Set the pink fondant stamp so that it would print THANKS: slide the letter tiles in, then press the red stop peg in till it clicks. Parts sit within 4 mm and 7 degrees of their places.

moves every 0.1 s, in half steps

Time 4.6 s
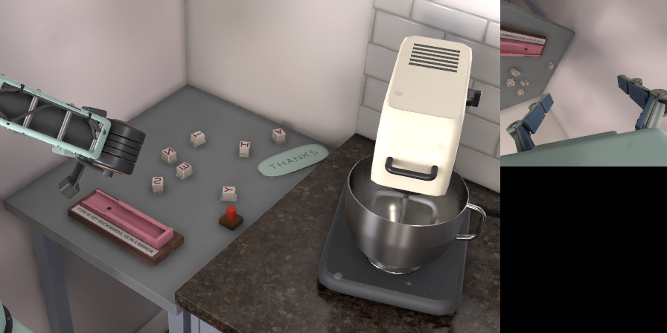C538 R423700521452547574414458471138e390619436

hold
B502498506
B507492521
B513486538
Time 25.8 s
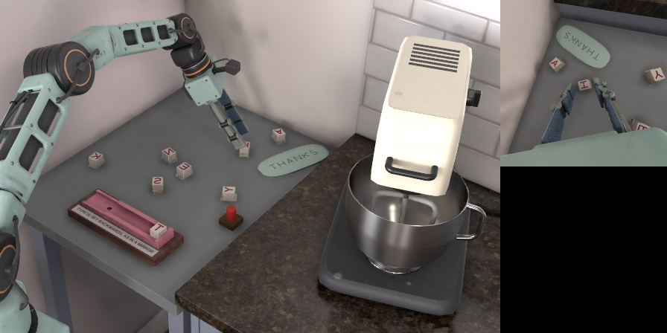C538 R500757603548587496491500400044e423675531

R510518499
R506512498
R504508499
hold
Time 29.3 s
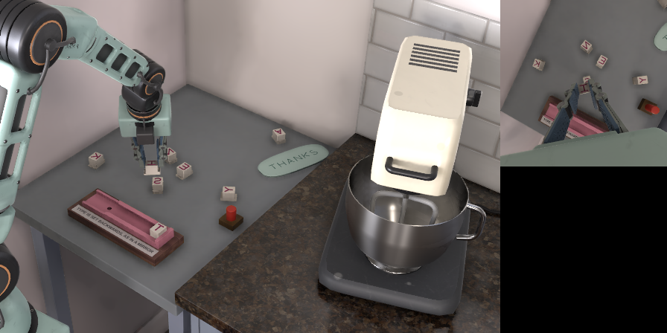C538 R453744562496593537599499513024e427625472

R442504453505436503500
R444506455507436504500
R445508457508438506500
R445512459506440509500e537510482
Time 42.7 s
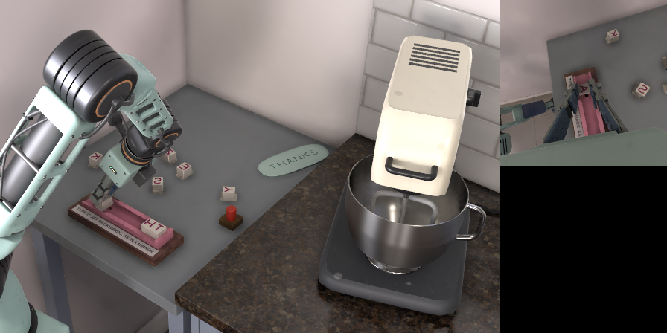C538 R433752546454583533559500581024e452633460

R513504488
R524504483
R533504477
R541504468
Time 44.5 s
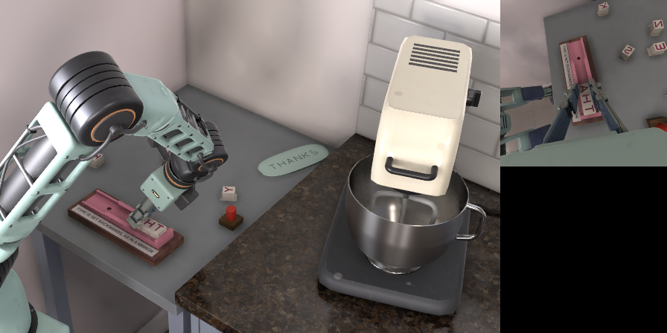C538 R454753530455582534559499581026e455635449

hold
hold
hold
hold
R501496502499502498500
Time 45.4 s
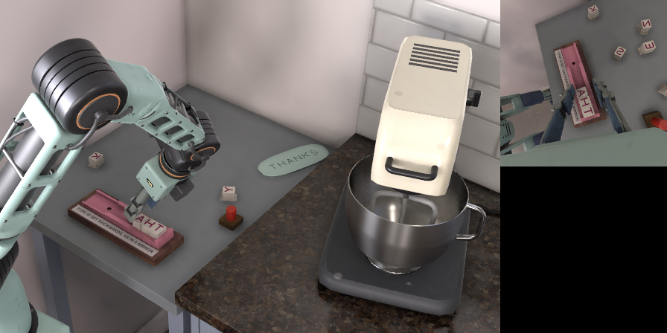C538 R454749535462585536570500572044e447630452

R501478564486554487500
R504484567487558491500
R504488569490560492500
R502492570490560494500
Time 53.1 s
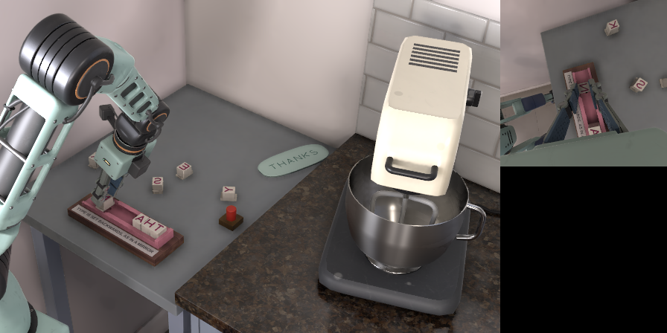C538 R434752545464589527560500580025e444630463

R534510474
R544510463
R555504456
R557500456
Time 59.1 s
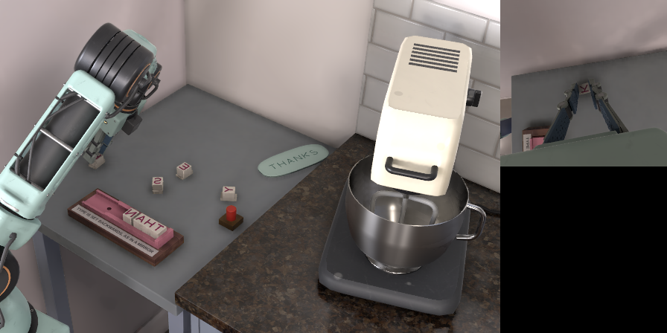C538 R422758588458587524551500586025e453650496

R501480496
R504462478500502500500
R510448452500504500500
R515446426500506500500
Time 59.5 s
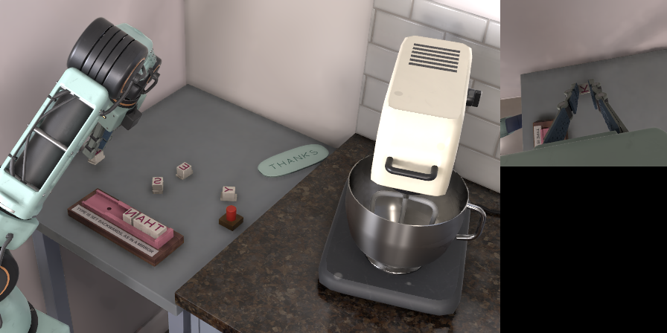C538 R423751583459587526552500585024e451643489

R522456405500506500500
R525472394498506501500
R526486387498508501500
R522500395498506501500
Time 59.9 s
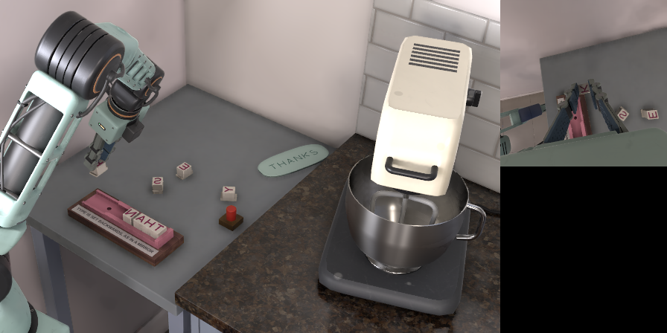C538 R428744561461587529557499582024e445631469

R519514410497504503500
R514520438497504503500
R507518471
R502512491
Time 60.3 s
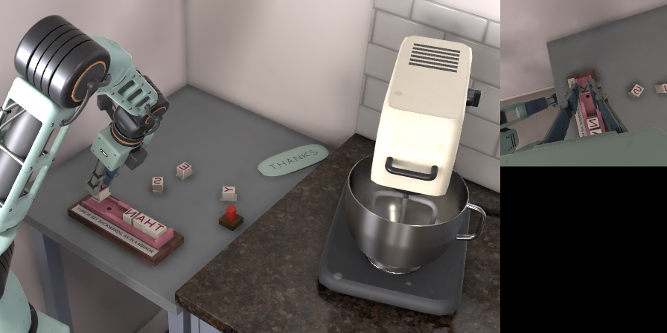C538 R431747547461587529560500580024e443629460

hold
hold
hold
hold
hold
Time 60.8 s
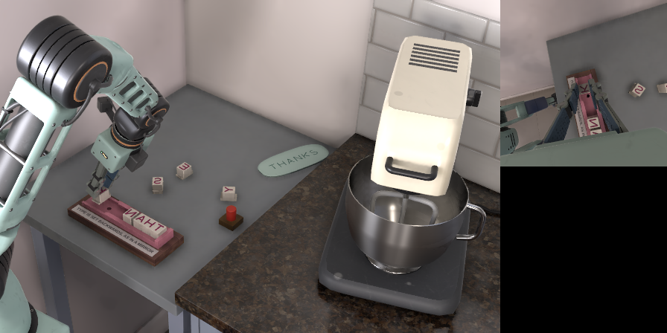C538 R432747547461587529560500580024e444629461

R502504499502500499500
R503508497502500501500
R503510497
R502510499
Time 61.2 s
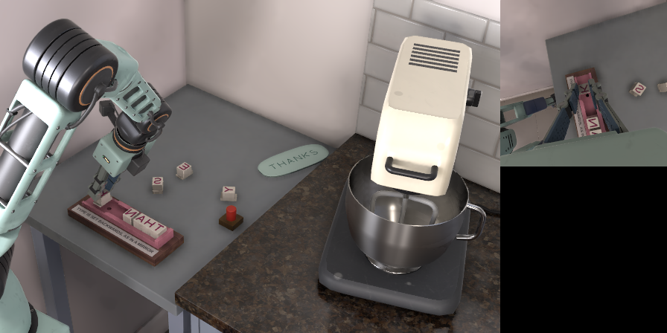C538 R432749546460587530560500580024e445630460

R502510499
R504512499
R504512499
R504510499502500499500
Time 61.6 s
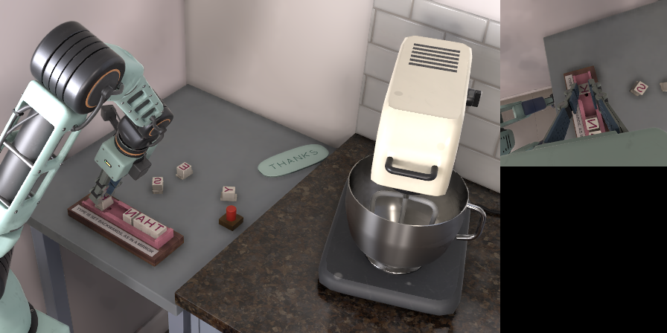C538 R433752546460587530560500580024e448631461

R507506494
R513502488
R525504479
R538504471
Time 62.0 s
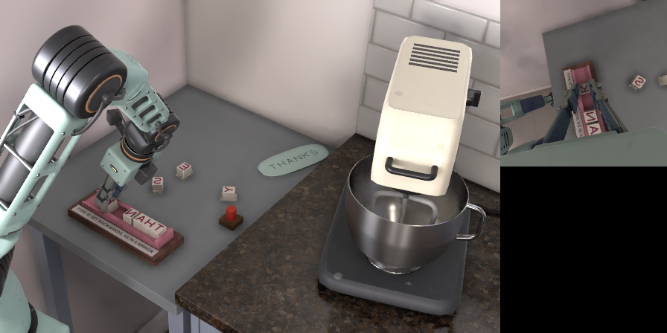C538 R437752543460587531560499580025e449632459

R541502468
R540502471498500501500
R527502478
R517502487
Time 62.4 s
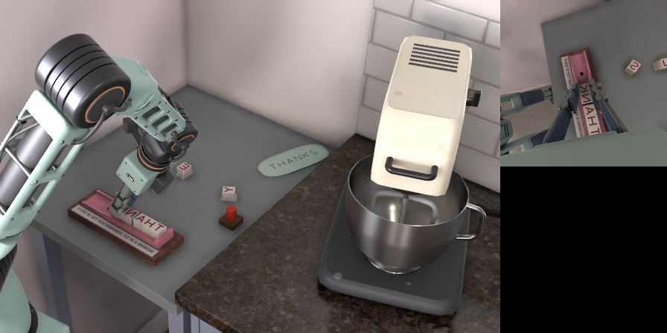C538 R444752537460586531560499580024e450632455

hold
hold
hold
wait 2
R500502500500500500519
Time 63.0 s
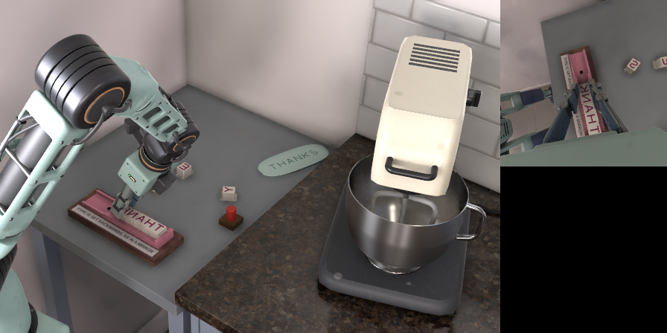C538 R445752537460586530560499580025e450632454

hold
hold
hold
hold
hold
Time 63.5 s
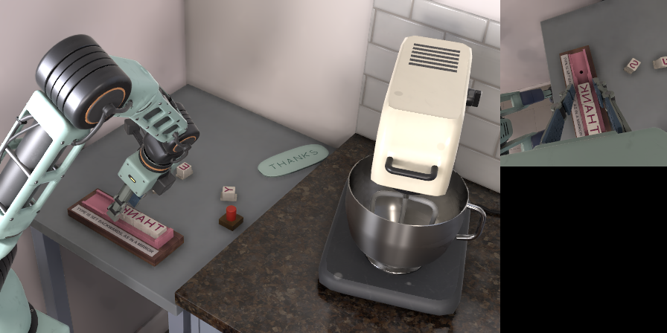C538 R445752537460586530560500580044e450632454

R501494502499502498500
R501484504498508499500
R500476508497524497500
R502474514494542493500
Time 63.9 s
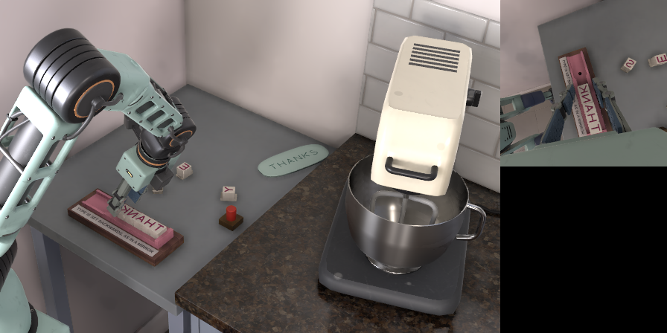C538 R445749538464587532566500575044e445629454

R501478520492556492500
R502484524492560494500
R505488526493562496500
R505490526493562496500
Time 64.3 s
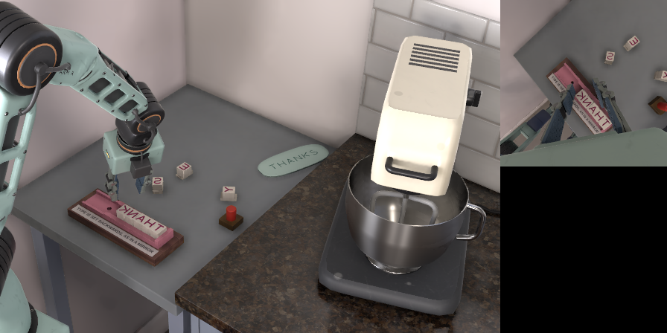C538 R446745543484591538592500539044e427622458

R503492528493564498500
R503494526496564499500
R505496526498562501500
R505496526498558501500
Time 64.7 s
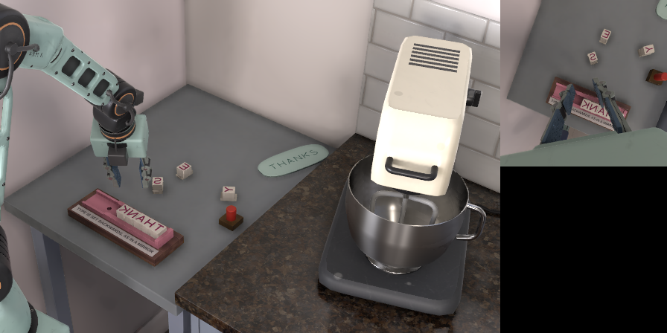C538 R446744549503593537600500492044e418621462

R505498528498558501500
R505500528502560499500
R503502526502562499500
R503502528504564499500
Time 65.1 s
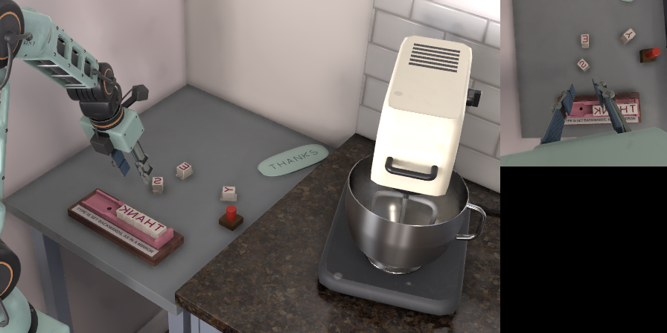C538 R447745555518593531587500450044e415621469

R506504529506564498500
R506506529505564497500
R506508529505564495500
R506510529506564492500
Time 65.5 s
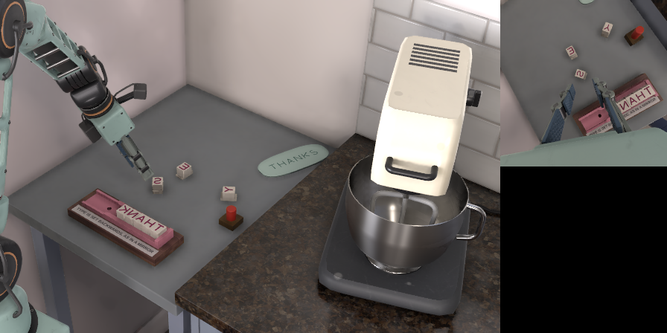C538 R449746561534592521553499415044e414624480

R506512529506562490500
R508518529506560490500
R507522525504550491500
R507522517502532493500
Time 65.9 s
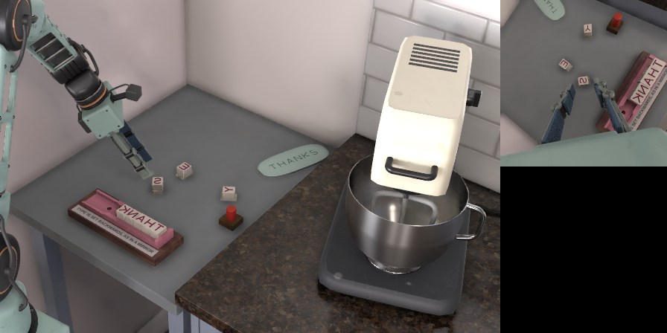C538 R450750567547588505512500401044e412631495

R504516507501516496500
R502508501
hold
hold
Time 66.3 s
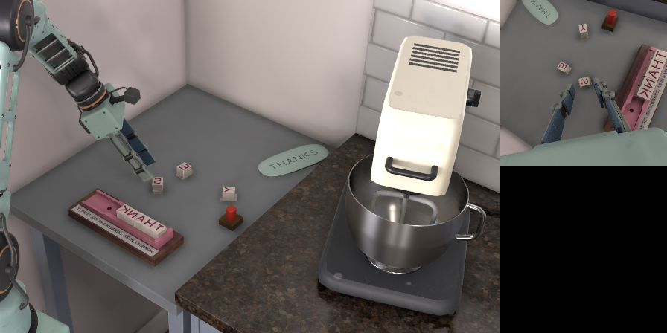C538 R451752568549587502505500400044e411633499

hold
hold
R506508498
R510514499
R515522500
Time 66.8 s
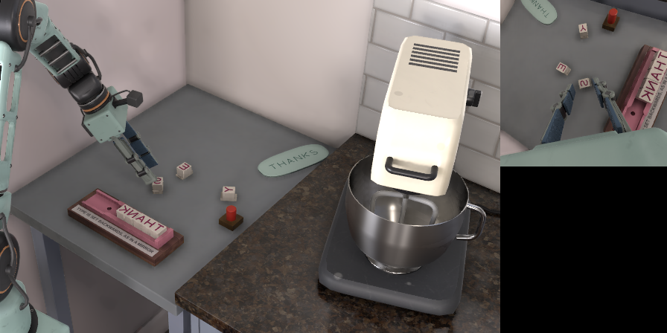C538 R452755568549587502505500400044e412634500

R516524500501498502500
R514522498
R510516499
R506512500
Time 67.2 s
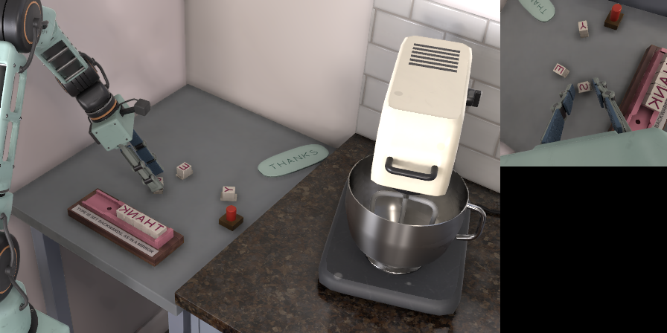C538 R455759568548588503506500400044e413636502

R504506501
R502502499
hold
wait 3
R500500500500500500475
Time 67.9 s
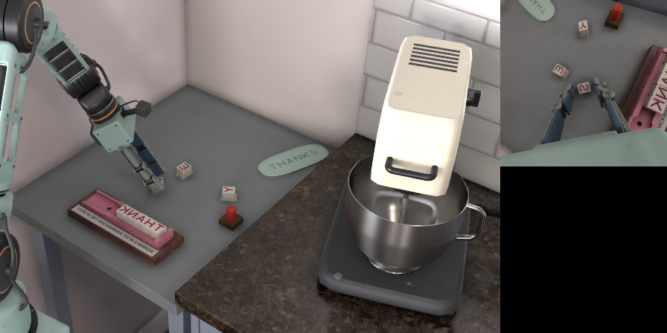C538 R455760568548588503506500400044e413636503

hold
hold
hold
hold
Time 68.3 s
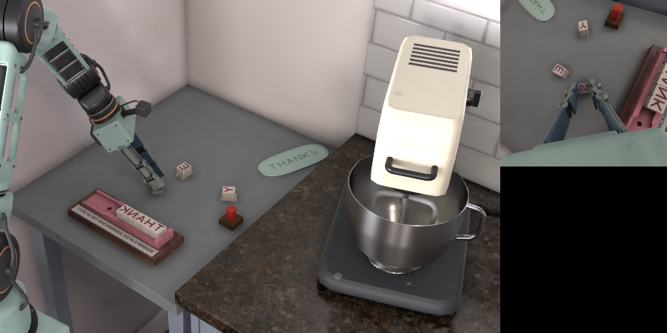C538 R455760568548588503506500400025e413636503

hold
hold
R500500500500500500490
R500492500
R497476497
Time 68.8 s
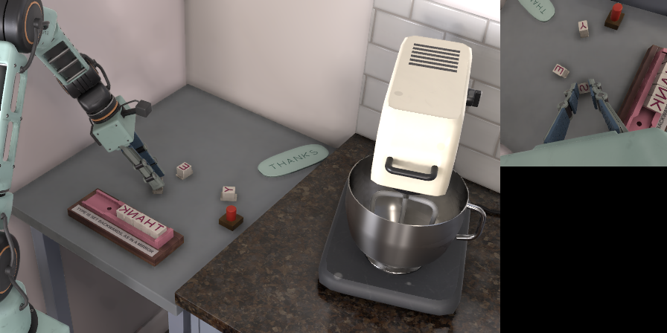C538 R455759568548588503506500400025e413636502

R484460488501488502500
R469448475500468506500
R462448467498452509500
R465464468495444512500
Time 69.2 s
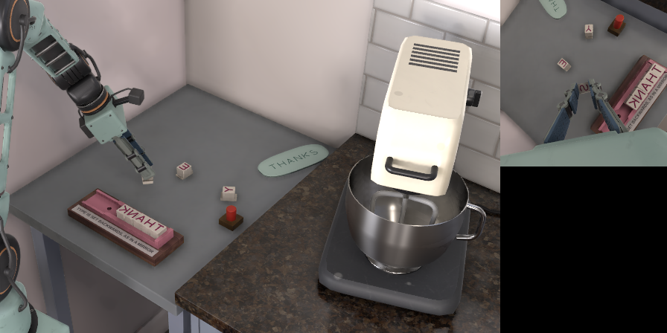C538 R450749563543589513528501404025e412627488

R470478473492438510500
R473486476494436508500
R475490478494436508500
R478494479493434506500
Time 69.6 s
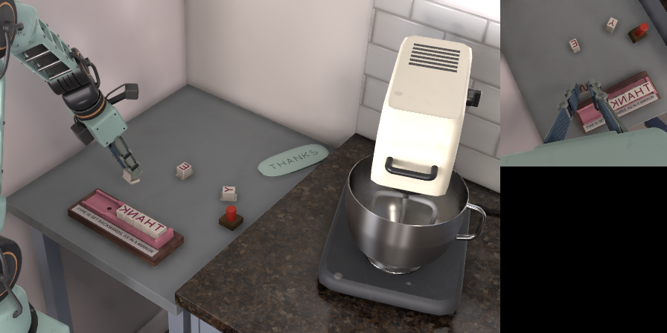C538 R443745558527593526569500428025e412622473

R481496482495436503500
R481496482496434501500
R483498482496434501500
R483500484498434501500
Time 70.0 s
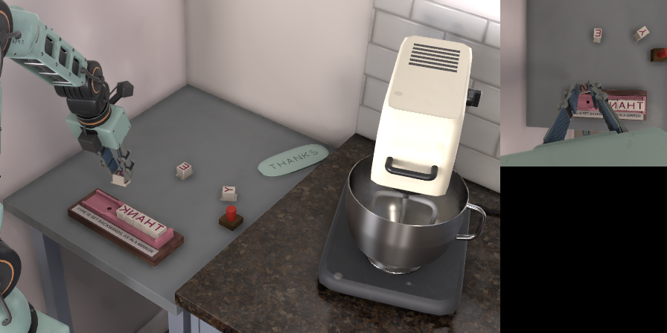C538 R439743554511594533595500468025e413620466

R483502484500432500500
R484500486502434499500
R484502488504434501500e528502490
R486504487504434501500e542506493
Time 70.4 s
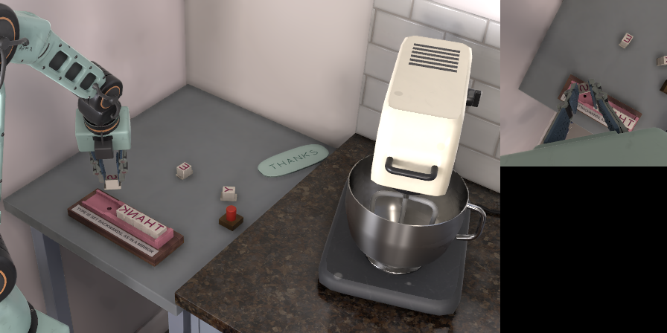C538 R436743550493593536598501518025e416620463

R488506487507434502500e548510495
R487508489507432504500
R489510490508436506500
R491512490508440508500
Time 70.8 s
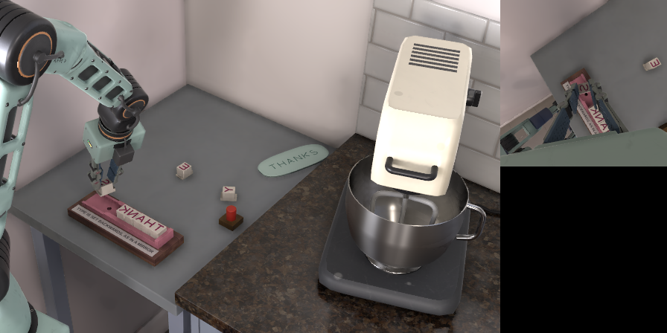C538 R433745548473590533578501562025e429623462

R492512492508452508500
R495514495505470505500
R497512497502484501500
hold
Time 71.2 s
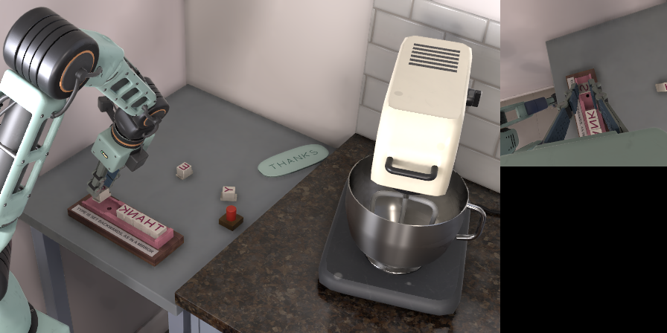C538 R432747547461587529560500580025e440627463

R500500500
hold
hold
hold
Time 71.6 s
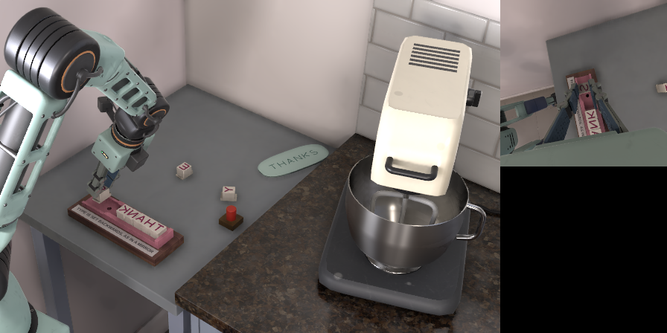C538 R432747547461588529560500580025e440627463

R501506498501500502500
R503512497501500504500
R503512497
R503510497501500502500
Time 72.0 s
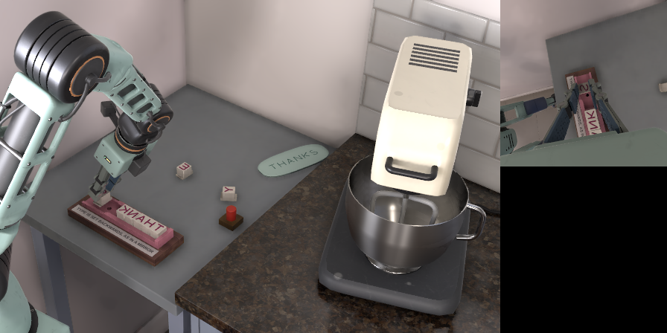C538 R432750546459587529560501580025e442629463

R502510499
R504512501
R504512499
R503510497
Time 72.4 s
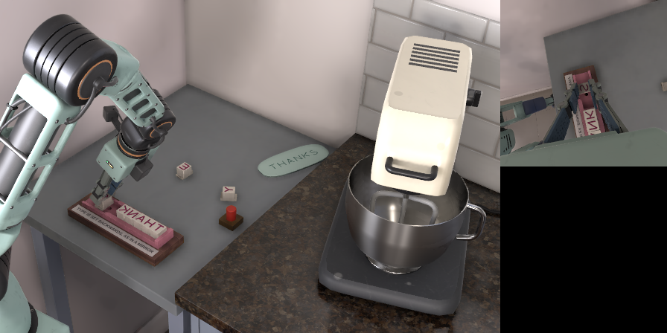C538 R433752546459586529560501580025e445630464

R507506494
R512504491
R519504485
R524504481
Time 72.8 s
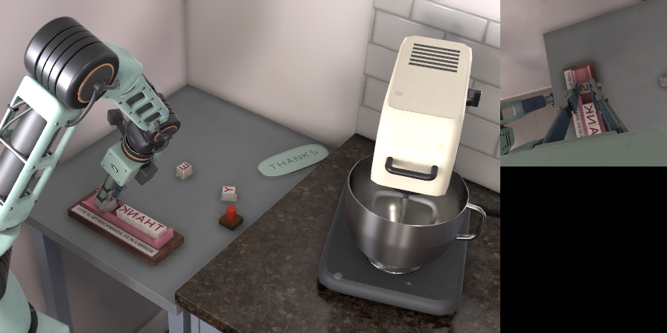C538 R436752544459586530560501580025e446630463

R526504481
R524504483
R517504487
R510504491
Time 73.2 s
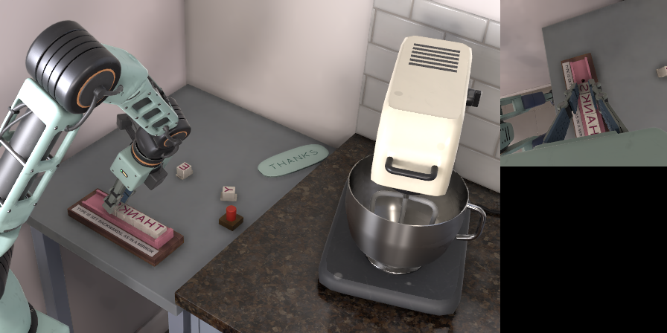C538 R440752540459586530560501580025e446631460

hold
hold
hold
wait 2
R500500500
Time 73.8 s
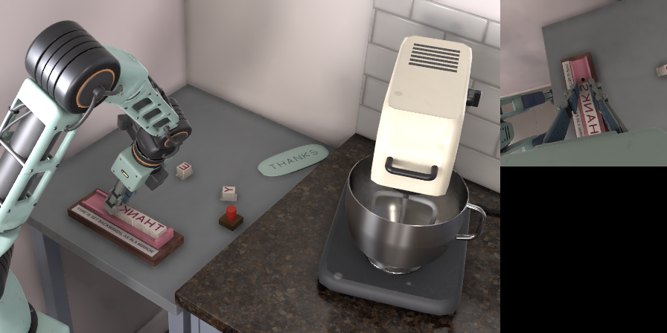C538 R441752540459586530560501580025e446630460

hold
hold
hold
R500500500500500500514
hold
